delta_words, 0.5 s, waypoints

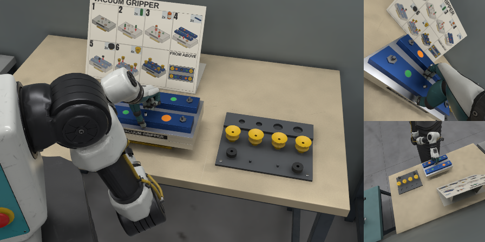R -111 829 919, 19 98 -3, 22 -1 98, 48, tips 15 14 124, 24 76 125, 6 76 126, -10 42 56, -22 41 51. Base. Camera 938, 0 68 73, 100 1 0

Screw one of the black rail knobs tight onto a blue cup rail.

R right 0 tipaway 0 open 13t500495500i500509500m500509500r500498507l500498506 B500500500
